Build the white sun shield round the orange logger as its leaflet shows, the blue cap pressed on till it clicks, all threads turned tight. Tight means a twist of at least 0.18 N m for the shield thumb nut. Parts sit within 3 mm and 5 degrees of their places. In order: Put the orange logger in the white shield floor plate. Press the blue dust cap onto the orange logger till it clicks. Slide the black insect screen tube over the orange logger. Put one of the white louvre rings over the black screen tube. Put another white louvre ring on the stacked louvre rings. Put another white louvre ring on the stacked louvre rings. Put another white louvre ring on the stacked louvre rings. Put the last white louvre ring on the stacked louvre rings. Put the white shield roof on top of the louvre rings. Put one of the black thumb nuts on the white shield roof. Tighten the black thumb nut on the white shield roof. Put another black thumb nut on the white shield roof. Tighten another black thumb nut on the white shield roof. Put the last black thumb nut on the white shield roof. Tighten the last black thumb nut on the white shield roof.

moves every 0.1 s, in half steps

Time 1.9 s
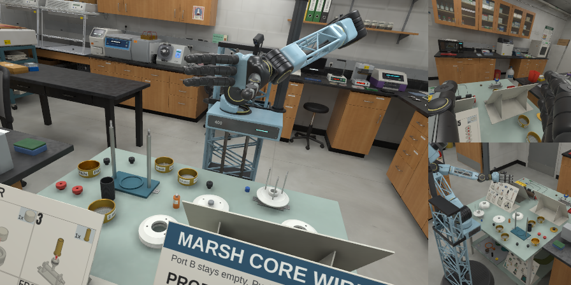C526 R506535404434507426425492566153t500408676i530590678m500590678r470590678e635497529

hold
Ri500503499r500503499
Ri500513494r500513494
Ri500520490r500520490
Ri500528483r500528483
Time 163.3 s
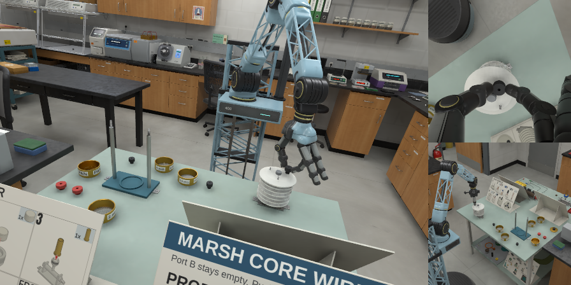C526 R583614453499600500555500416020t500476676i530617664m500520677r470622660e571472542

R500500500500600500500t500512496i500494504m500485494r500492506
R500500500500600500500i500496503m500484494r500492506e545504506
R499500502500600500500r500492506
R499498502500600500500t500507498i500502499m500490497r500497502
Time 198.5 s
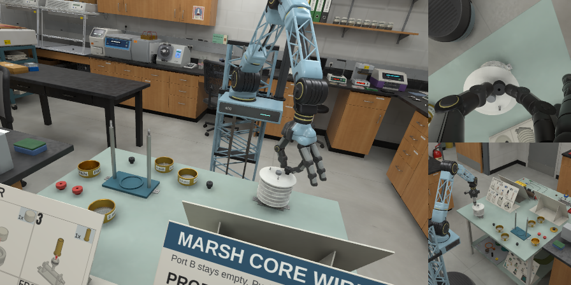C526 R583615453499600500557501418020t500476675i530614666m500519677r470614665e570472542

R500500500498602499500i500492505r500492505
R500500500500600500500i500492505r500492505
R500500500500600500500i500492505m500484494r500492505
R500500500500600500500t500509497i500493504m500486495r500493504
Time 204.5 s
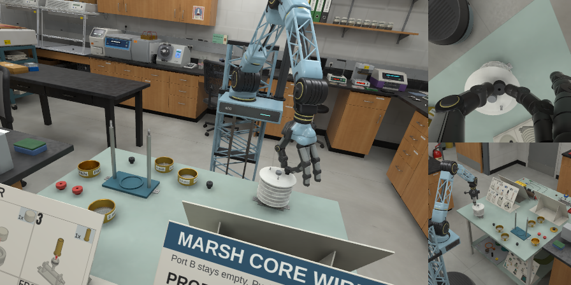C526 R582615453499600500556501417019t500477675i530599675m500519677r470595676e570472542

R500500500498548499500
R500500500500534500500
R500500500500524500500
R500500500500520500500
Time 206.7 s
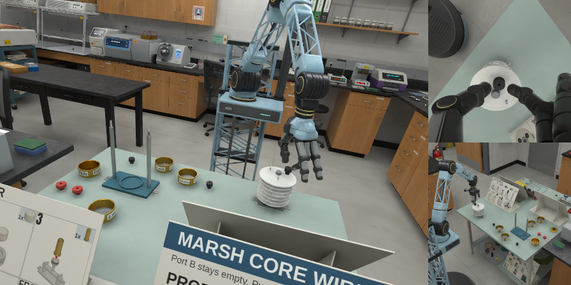C526 R582609453499600500540500408030t500472676i530612668m500525678r470609668e571470546

R451440529496500500500t500495500r500511492
R425464544491500499500t500497500i500505496m500503500r500509494
R412494555488500500500i500505496r500506496
R405510560483500502500i500505496r500505496
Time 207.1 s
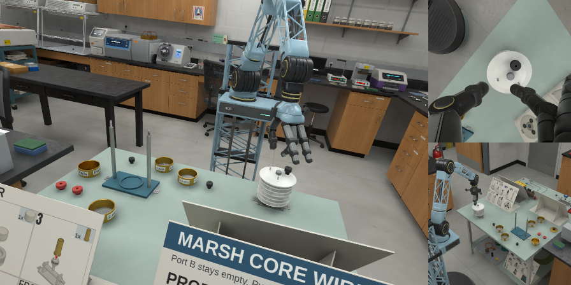C526 R569601461500600494540494409039t500468676i530619662m500530678r470623659e564462558

R406518558480500502500i500505495
R405520560479500504500i500504496r500503497
R405522560481500505500i500504496
R406522558483500506500i500503497r500504496
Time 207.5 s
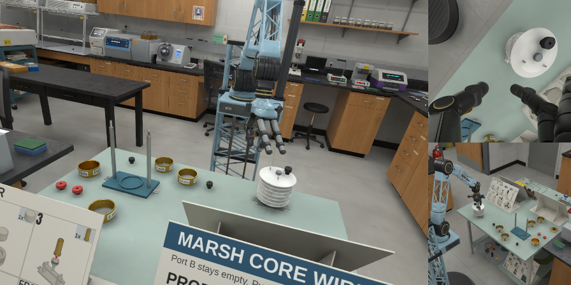C526 R549605472498598479541482410040t500467676i530620661m500530678r470622660e557456569

R406522558484500507500
R406522558488502509500
R406520558493502508500i500503497r500504496
R407520557496502507500i500503497
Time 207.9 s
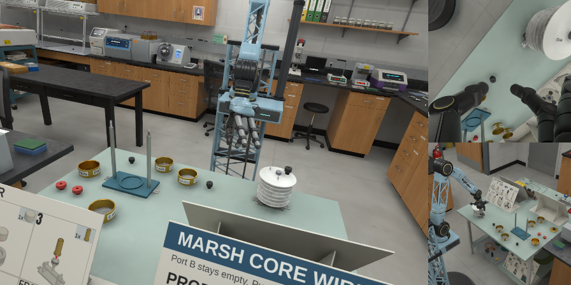C526 R530609484494595471541476412040t500467676i530618662m500530678r470622660e551454576

R404522553499502506500i500506494
R402522549500500507500
R400522541503500506500
R395522533503502506500
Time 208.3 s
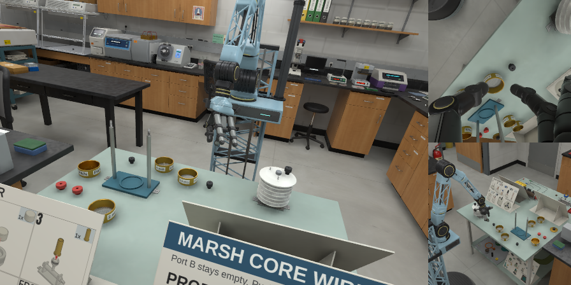C526 R510614494490595470542477412040t500467676i530619662m500530678r470622660e542454577

R393522525503502506500
R392522518504502505500
R390520514507502504500
R391522512511502502500e453522465
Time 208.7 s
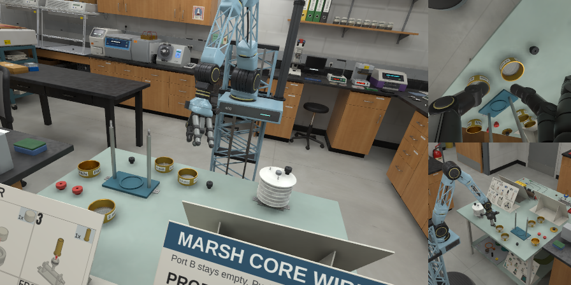C526 R488618498487595473542481411040t500467676i530619662m500530678r470622660e531457573

R392520511514500499500
R390520510515500497500
R387520510517500494500
R389522511518502492500
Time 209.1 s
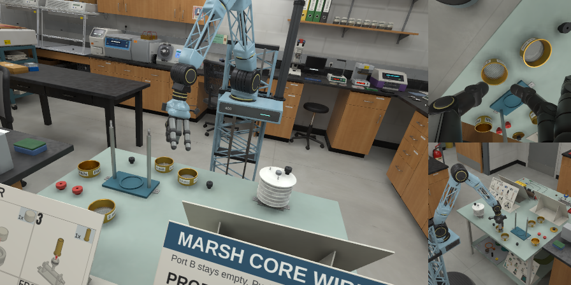C526 R465623500489598484541490410040t500467676i530619662m500530678r470622660e519463566

R390520510517502491500
R390522510517500491500
R389522511515500490500
R392522511512500491500
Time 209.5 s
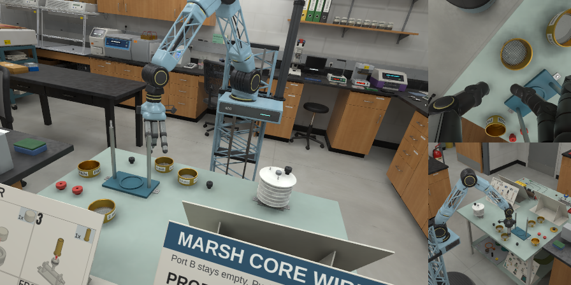C526 R443627502496600496541498409040t500467676i530619662m500530678r470622660e504473558

R403526511509502493500e436552474
R421534509505500496500e444548477
R449542505
R472542504
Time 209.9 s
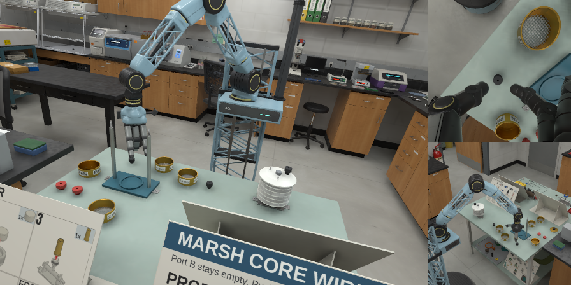C526 R427634504501600500541500409040t500467676i530619662m500530678r470622660e492483554

R492532502
hold
hold
R500500500
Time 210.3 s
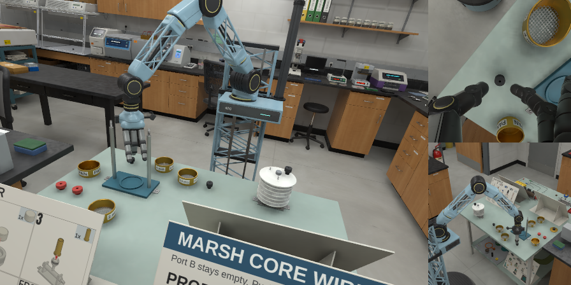C526 R425638504500600500541500409040t500467676i530619662m500530678r470622660e490485553

hold
hold
hold
R499514497
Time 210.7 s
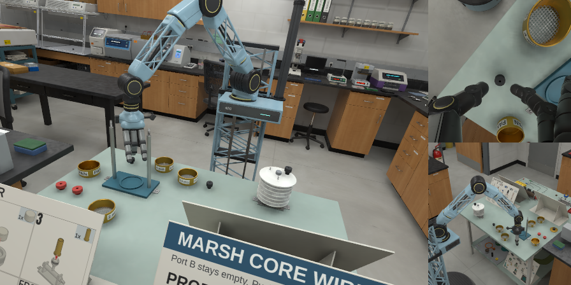C526 R425638504500600500541500409040t500467676i530619662m500530678r470622660e490485553

R497530494
R497544494
R498542496
R500536500
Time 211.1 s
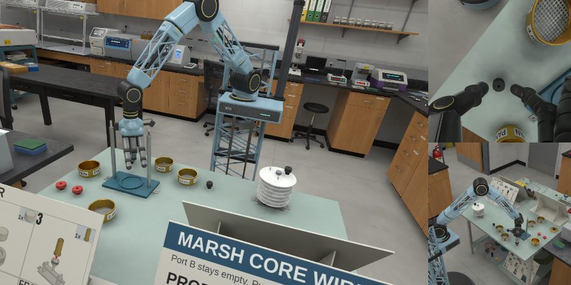C526 R425646503500600500541500409040t500467676i530619662m500530678r470622660e487490550

R500526500
R500516500
hold
hold
hold
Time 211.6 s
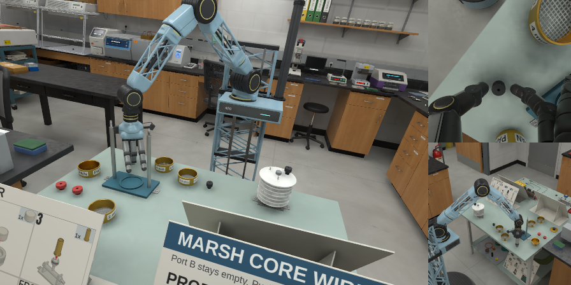C526 R425649503500600500541500409040t500467676i530619662m500530678r470622660e485492549

hold
Rt500502500m500498500r500503497
Rt500505500m500495500
hold
Rt500505500m500495500
Rt500505500m500495500
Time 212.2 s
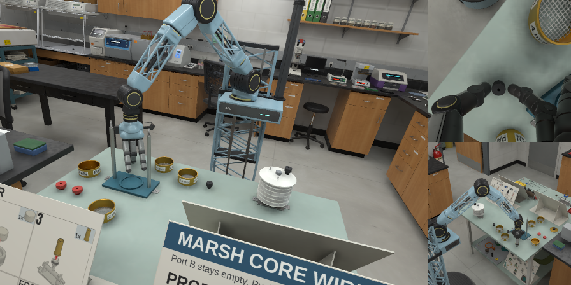C526 R425649503500600500541500409029t500473676i530619662m500525678r470621660e485492549

Rt500505500m500495500
Rt500505500m500495500
Rt500505500m500495500
Rt500501500i500505495m500497499r500503497
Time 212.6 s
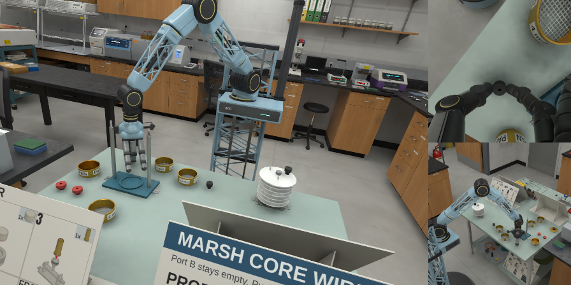C526 R425649503500600500541500409022t500476676i530619662m500522679r470621660e485492549

Rt500504498i500503497m500492497r500501499
Rt500507497i500498501m500488495r500497503
Ri500495504r500494505
Rt500508497i500495504m500488496r500492506
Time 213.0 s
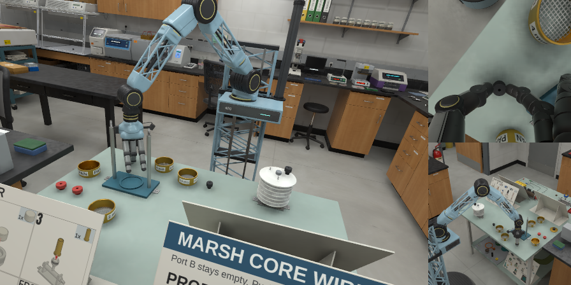C526 R425649503500600500541500409021t500477675i530612667m500520678r470616664e485492549

Ri500497502r500492505
Rt500507498i500497502r500494504
Rr500494504
Ri500497502r500492505
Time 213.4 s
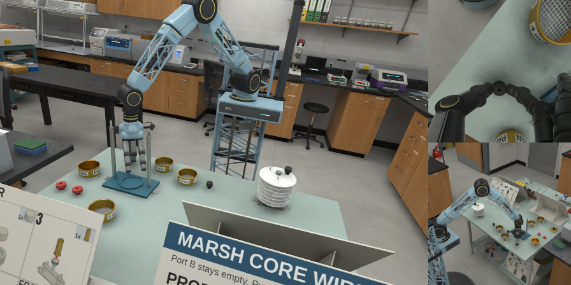C526 R425649503500600500541500409021t500477675i530609670m500520678r470608670e485492549

Ri500497502r500494504
R502486501
R502464501
R507440500499502502500
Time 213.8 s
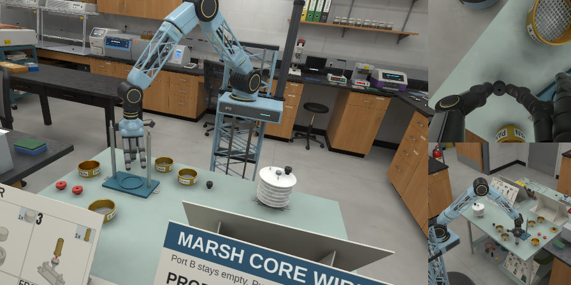C526 R425645503500600500541500409021t500477676i530606671m500520678r470603673e486490550

R522424499499504502500r500501499
R547422495495504504500
R576432493491504507500
R596450494488504509500r500498501
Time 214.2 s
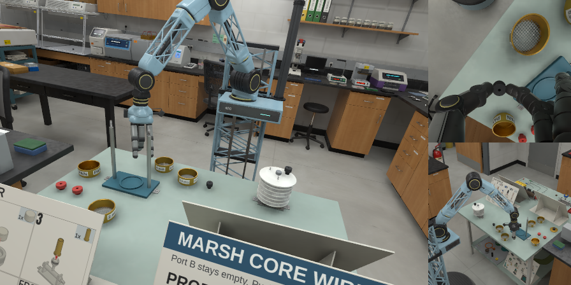C526 R436630502496600495538497407021t500477676i530606671m500520678r470604673e497478556

R606464493487504511500
R609474492484504511500
R612476491481504509500r500497501
R611476493480504507500
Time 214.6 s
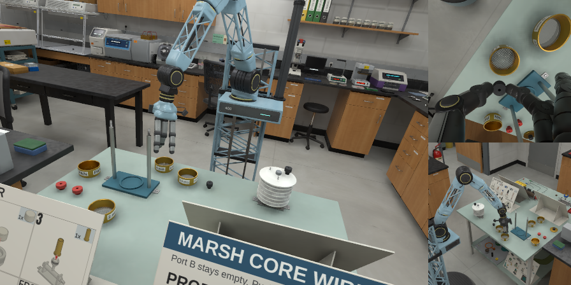C526 R458625500488598483535488407021t500477676i530606671m500520678r470600674e513467563

R611476493481504505500
R610478490485504503500r500496501
R610478490488504500500
R607476491492504498500
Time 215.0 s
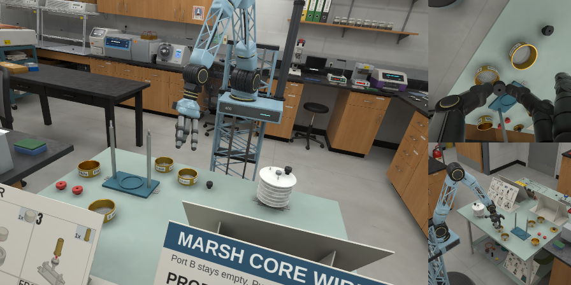C526 R480620498485595473533479408021t500477676i530606671m500520678r470596675e526459571

R608476489494502494500
R609476485495502493500
R606478477498504492500
R604476466498504492500
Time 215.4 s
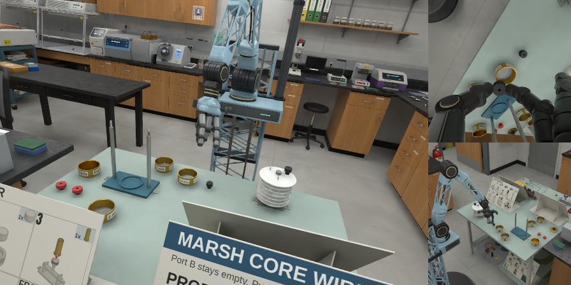C526 R502615495488595471529475408021t500477676i530606671m500520678r470595676e538455575

R600476456501502491500
R596476452502502489500
R595476445506504490500
R593476441511504490500
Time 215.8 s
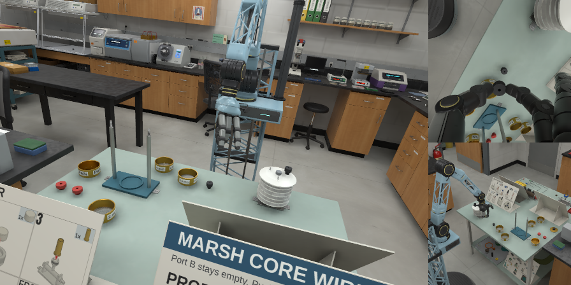C526 R520611486493596473526475407021t500477676i530606671m500520678r470595676e547455575

R592476438515504490500
R591476440518504490500
R592476438519504491500
R592476438520504493500
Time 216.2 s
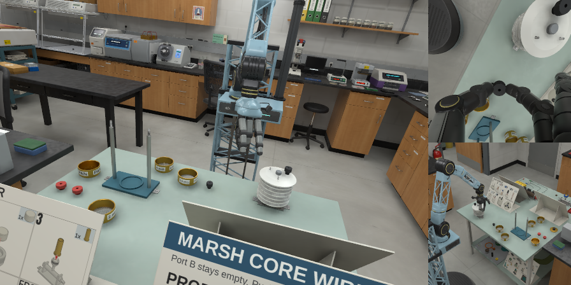C526 R541605473498599486521487403021t500477676i530606671m500520678r470595675e554457568

R592476438521504496500
R593478441518504497500
R592480442515504497500
R581494448510504499500
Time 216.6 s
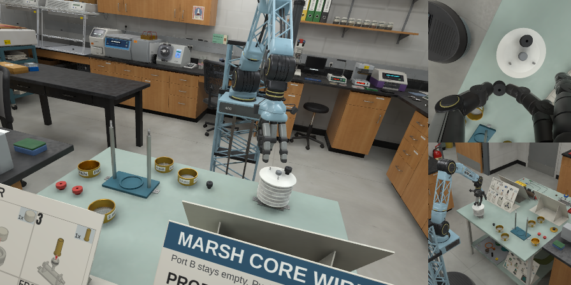C526 R560601461499600499518499402021t500477676i530606671m500520678r470595675e561462557

R564518459505504499500
R541538473
R516544489
R504532498
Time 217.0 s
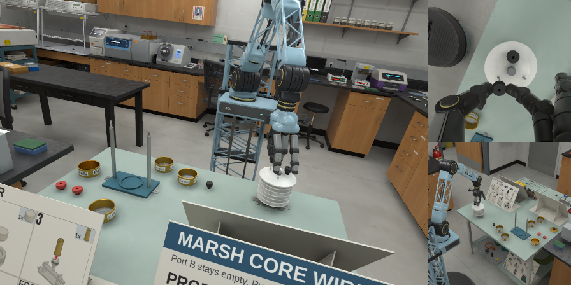C526 R567608457499600501517501401021t500477676i530606671m500520678r470595675e565467548

R499516502
hold
hold
hold
R500502500
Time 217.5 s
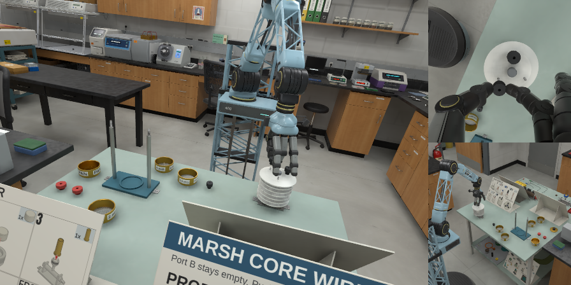C526 R567609457500600500517500401021t500477676i530606671m500520678r470595675e565468548

R501506503
R501510503
R501512503
R501512503
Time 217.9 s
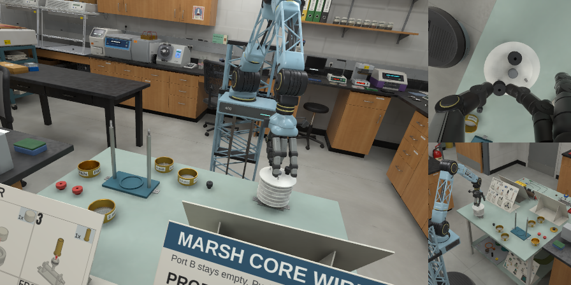C526 R567611457500600500517500401021t500477676i530606671m500520678r470595675e565468547

R501510503
R500510500
R500510500
R498512499
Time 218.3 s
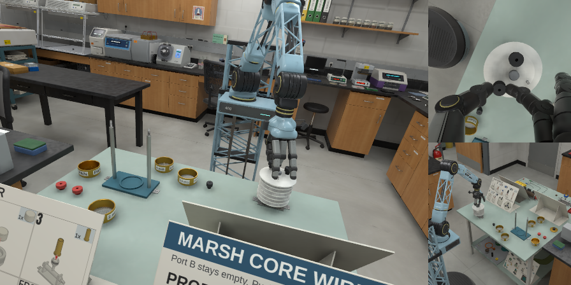C526 R567613457500600500517500401021t500477676i530606671m500520678r470595675e565469546

R500512500
R500508500
R500504500
hold
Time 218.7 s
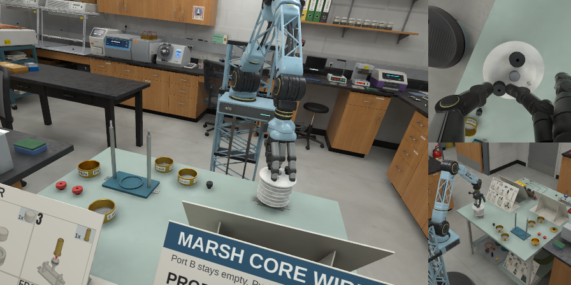C526 R567615457500600500517500401020t500477676i530606671m500520678r470595675e565470545

hold
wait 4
R501496498t500509497m500487496r500500501
R499496497500508500500t500511496m500484494
R499496497500542500500t500512496r500499501
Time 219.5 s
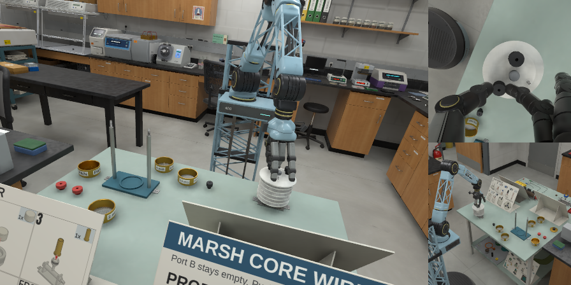C526 R567615457500600500512500401020t500477676i530606671m500520678r470596676e565470545

R499496497498578499500
R500496500498598499500
R500496500500602500500
R500496500500602500500
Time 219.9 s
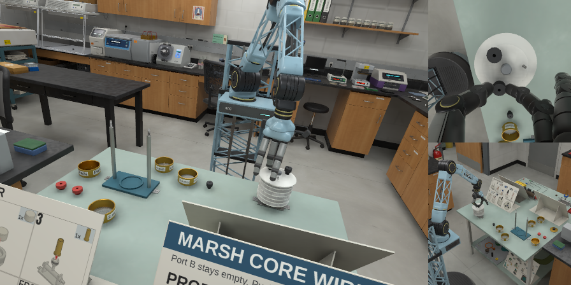C526 R567615457500600500447500415020t500477676i530606671m500520678r470595676e571470545

R500496500500600500500
R500496500500600500500t500510496m500485495
R500496500500600500500
R500496500500600500500t500506498m500491497
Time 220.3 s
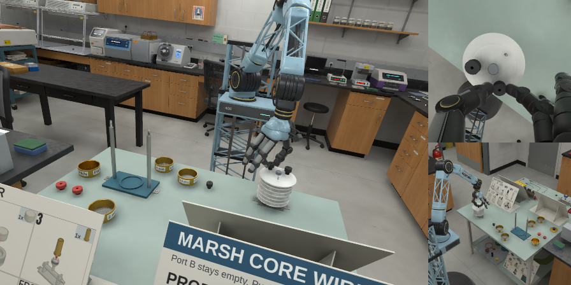C526 R567614457500600500405500470020t500477675i530606671m500520678r470595676e579471546

R500498500500600500500t500501500m500498500
R500498500500582500500t500499500m500500499e543512502
R500498500500514500500t500499500m500500499
R500500500500444500500t500499500m500500499
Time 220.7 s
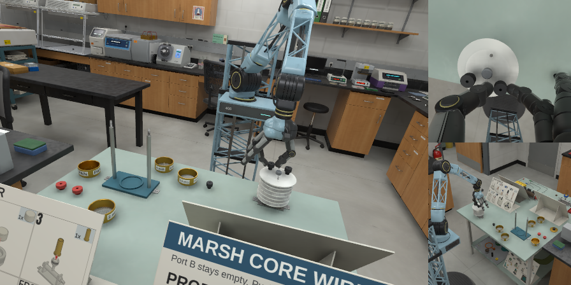C526 R567614457500600500400500503024t500476676i530606671m500523678r470595676e586473546

R497500501500406500500t500498500
R500498500500398500500t500497500m500501500
R502498501500398500500
R500500500500400500500
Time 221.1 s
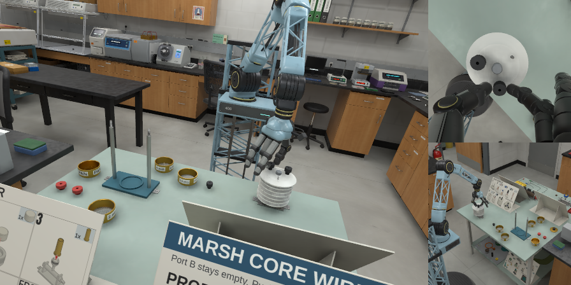C526 R567614457500600500423500437027t500474676i530606671m500523678r470595676e577471546

R500500500500400500500i500503498r500505497
R500500500500400500500i500510493m500501500r500517491
R500498500500400500500t500503500i500518486m500497500r500529481
R499500502500400500500t500501500m500498500
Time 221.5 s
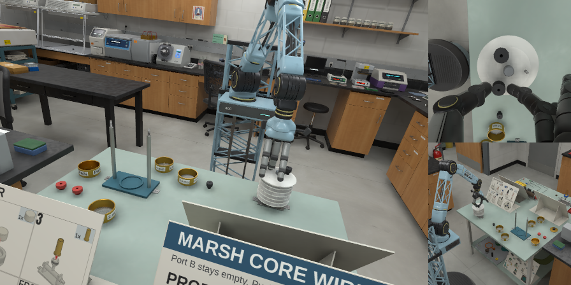C526 R567614457500600500483500401026t500474676i530619662m500523678r470616664e569470545

R499500502500418500500t500505499i500507494m500492498r500511492
R498500499500488500500t500509497i500498502m500488495r500496503
R498500499500558500500t500511496i500492506m500484494r500492506
R500500500500594500500i500491507m500486495r500492506e543504502
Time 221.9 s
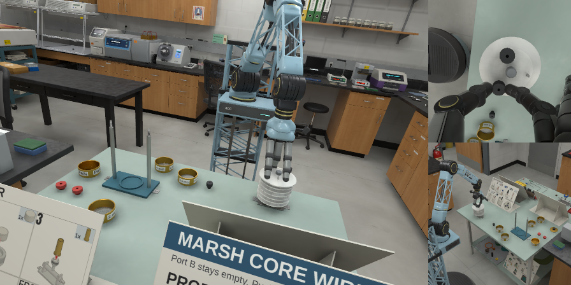C526 R567614457500600500481500402020t500476675i530617664m500519677r470616664e567470545

R500498500500602500500t500512496i500492506m500485495r500492506
R500498500500602500500i500492505r500492505
R500498500500600500500t500511497i500492505r500492505
R500498500500600500500i500493505r500492505
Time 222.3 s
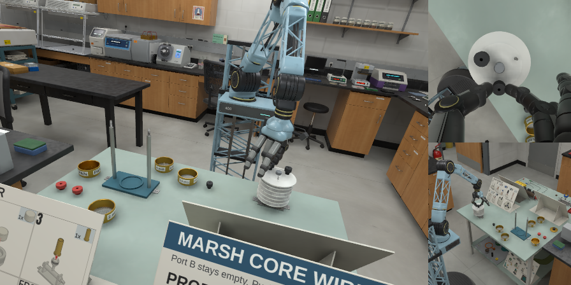C526 R567614457500600500421500439020t500476675i530607670m500519677r470607670e576471546

R500500500500600500500i500492505r500492505
R500500500500600500500t500506498i500496502m500491497r500496502
R500500500500600500500t500501499i500502498m500498499r500503498
R502500501500582500500t500499500i500506496m500501500r500506496
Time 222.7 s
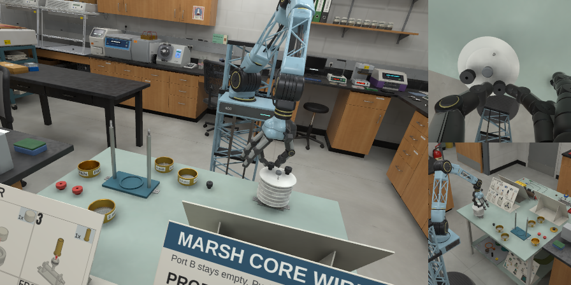C526 R567614457500600500400500505022t500476676i530604672m500521678r470604672e584473546

R502500501500512500500r500505497
R500500500500442500500t500499500
R498500499500406500500t500498500m500499500
R500498500500398500500e465490500
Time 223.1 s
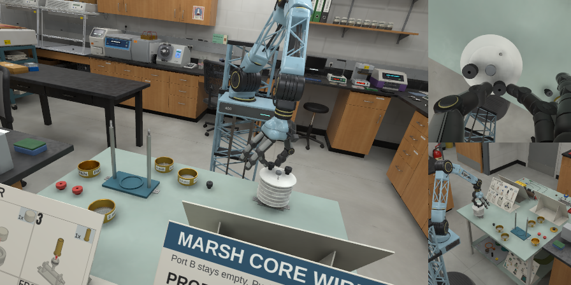C526 R567614457500600500405500468025t500475676i530607670m500522678r470607670e581472546

R500500500500398500500m500500499
R500500500500400500500
R500500500500400500500
R500498500500400500500i500503498m500501500r500503498
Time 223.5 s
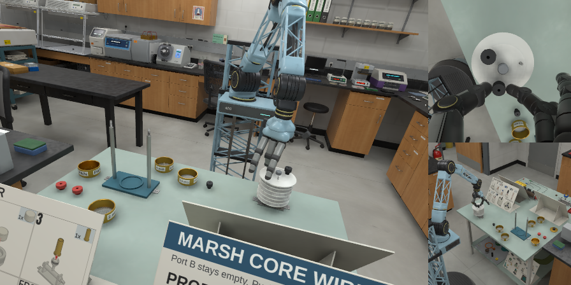C526 R567614457499600500450500413025t500474676i530607670m500522677r470607670e574471545

R499498502500400500500t500502500i500518487m500500501r500518487
R500500500500402500500t500501500i500517487
R500500500500420500500t500505498i500508493m500493498r500508494
R500500500500486500500t500509497i500497502m500487495r500497502
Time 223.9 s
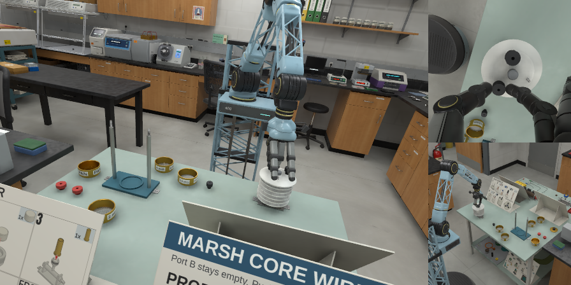C526 R567614457499600500509500400022t500475675i530619662m500520677r470622660e566470545

R498500499501556498500t500511496i500494505m500485494r500492506
R498500499501596498500t500511497i500495504m500486495r500492506
R497498501500604500500i500496503r500492506
R497498501500602500500i500496503r500492505
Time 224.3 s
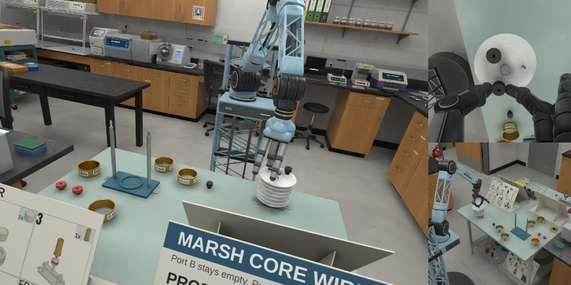C526 R567614457500600500447500415020t500476675i530612668m500520677r470612667e571470545

R499500502500600500500i500496503r500492505e546506504
R499500502500600500500r500492505
R499500502499600502500r500492505
R499500502500600500500t500506498m500491497r500497502
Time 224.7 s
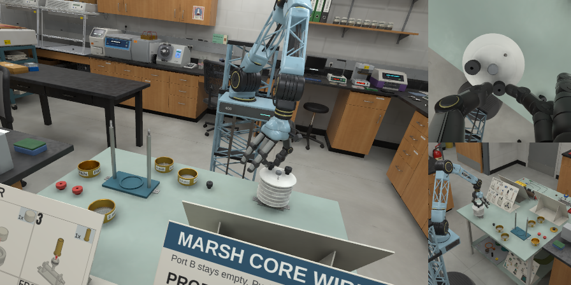C526 R567614457500600500404500470020t500477675i530609670m500520677r470603673e580472546

R499500502500600500500t500501500i500501500m500498500r500503498
R502500501500582500500t500499500m500500499r500505496
R502500501500512500500t500499500m500501500
R502500501500442500500t500499500
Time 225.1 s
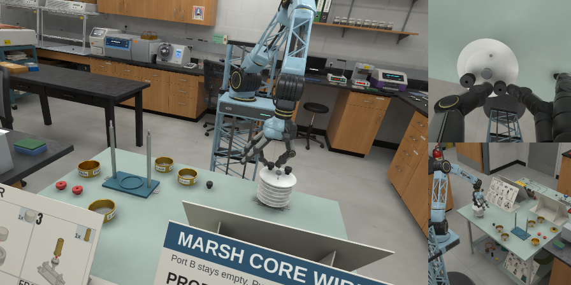C526 R567614457500600500400500503024t500476675i530609670m500523677r470606670e585473546

R500500500500404500500
R500498500500398500500t500499500r500501500
R500500500500398500500
R500500500500400500500
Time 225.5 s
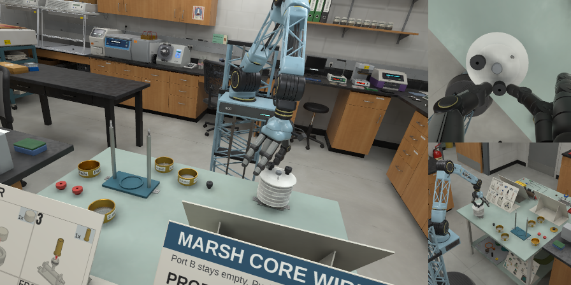C526 R567614457500600500423500436025t500474676i530609670m500522677r470608669e577471546

R500500500500400500500
R500498500500400500500
R498498499500400500500t500502500i500516487m500499501r500517488
R500500500500402500500t500501500m500499500e469496498
